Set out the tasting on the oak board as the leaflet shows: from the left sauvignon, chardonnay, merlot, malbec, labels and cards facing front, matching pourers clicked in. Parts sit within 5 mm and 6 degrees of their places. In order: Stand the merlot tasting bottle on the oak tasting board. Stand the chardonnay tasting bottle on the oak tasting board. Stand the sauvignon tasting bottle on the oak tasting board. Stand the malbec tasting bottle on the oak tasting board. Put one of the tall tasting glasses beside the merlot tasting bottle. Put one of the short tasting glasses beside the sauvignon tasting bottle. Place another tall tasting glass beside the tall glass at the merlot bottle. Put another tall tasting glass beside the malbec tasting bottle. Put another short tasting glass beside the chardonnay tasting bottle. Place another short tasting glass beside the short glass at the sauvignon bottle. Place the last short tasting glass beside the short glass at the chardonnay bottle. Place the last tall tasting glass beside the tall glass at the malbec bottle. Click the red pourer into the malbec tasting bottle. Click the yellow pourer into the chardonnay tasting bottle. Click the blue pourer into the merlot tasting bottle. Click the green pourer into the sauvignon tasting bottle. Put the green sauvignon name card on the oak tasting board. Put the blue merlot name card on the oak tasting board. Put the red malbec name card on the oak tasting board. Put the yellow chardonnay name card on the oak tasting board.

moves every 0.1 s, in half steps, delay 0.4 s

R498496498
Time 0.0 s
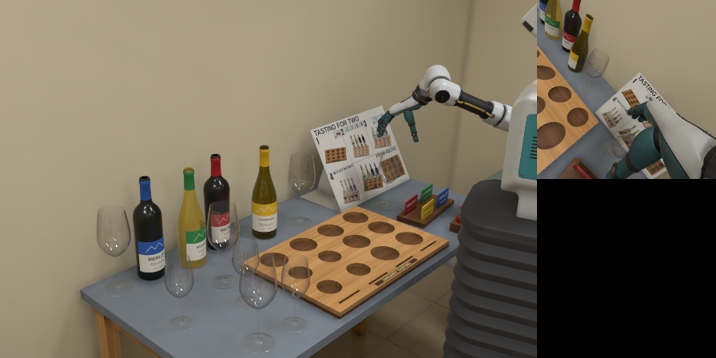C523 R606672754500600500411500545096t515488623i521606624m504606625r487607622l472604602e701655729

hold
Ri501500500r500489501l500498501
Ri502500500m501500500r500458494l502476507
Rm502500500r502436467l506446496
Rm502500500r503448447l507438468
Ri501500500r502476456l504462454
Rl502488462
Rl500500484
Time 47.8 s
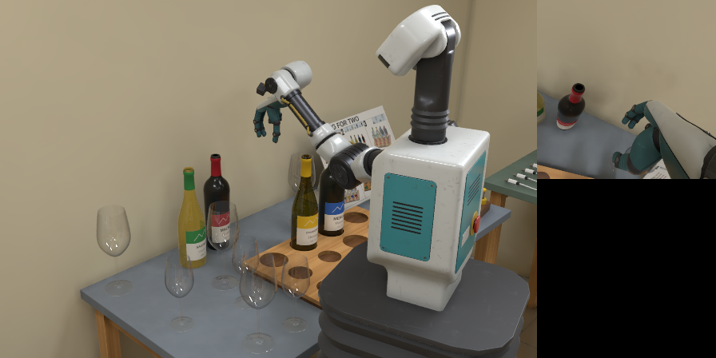C523 R499656710500600498440501580050t515514624i524580625m506579625r490540566l478539560e556651636

R487498507
hold
hold
hold
hold
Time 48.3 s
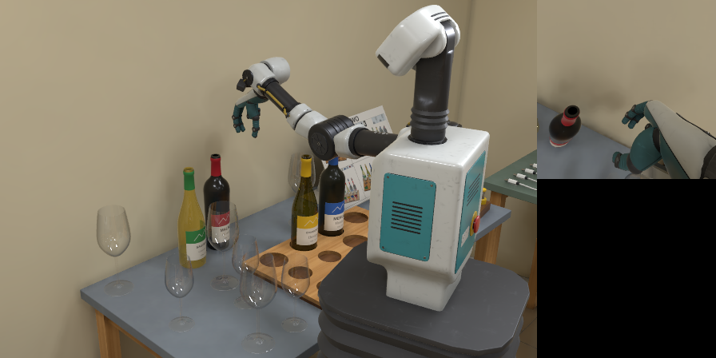C523 R486655717500600499435501576050t515514624i524580625m506579625r490540566l478539560e542632635

B498497505
B493492515
B488487526
B484481537
B480476546
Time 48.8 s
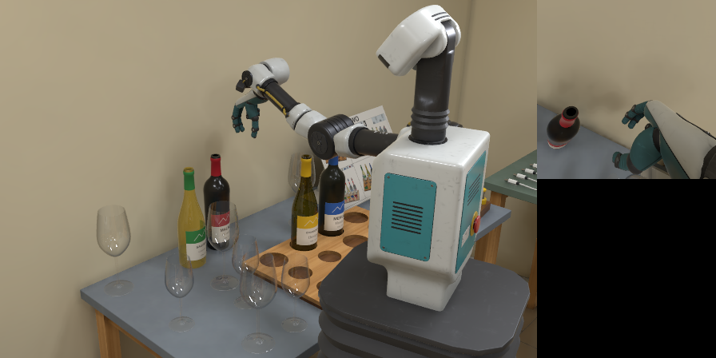C523 R485656717500600500435500576050t515514624i524580625m506579625r490540566l478539560e542631635

B476472554
B474469559
B474467563
B473466564
B473466564
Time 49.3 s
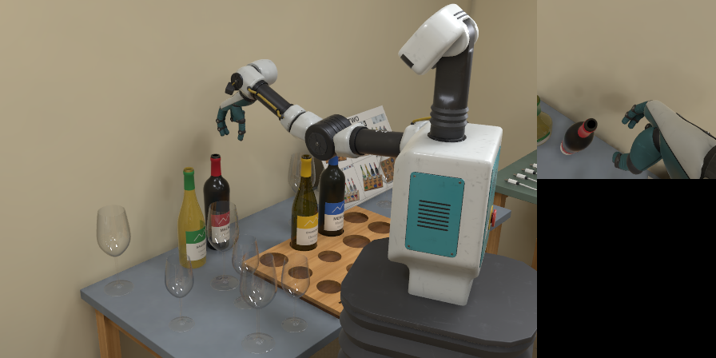C523 R474656709500600500426500567050t515514624i524580625m506579625r490540566l478539560e540631635

B474468561
B476471555
B479474549
B483479540
B487484530
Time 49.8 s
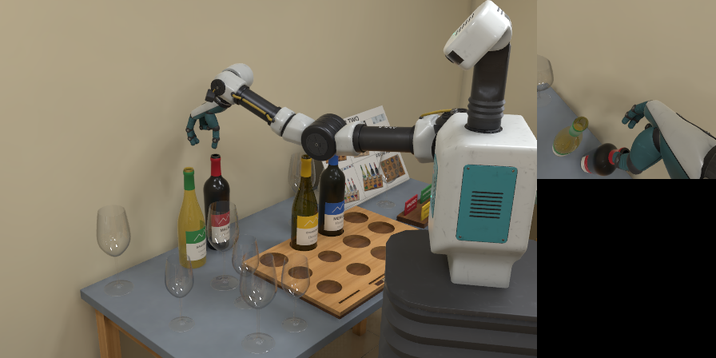C523 R455656690500600500412500548050t515514624i524580625m506579625r490540566l478539560e537631634

B491490519
B496496508
hold
hold
hold
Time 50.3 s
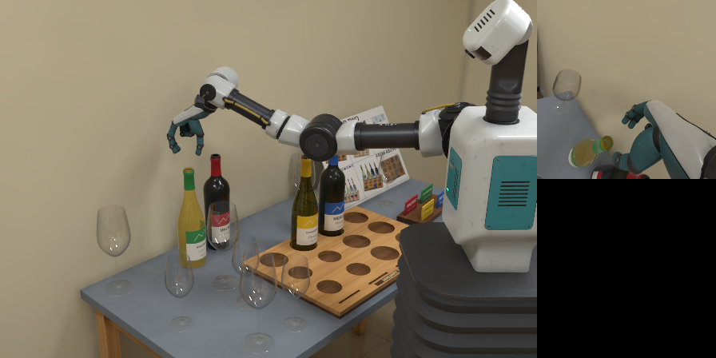C523 R445656676500600500406500534050t515514624i524580625m506579625r490540566l478539560e535631633

hold
hold
hold
hold
hold
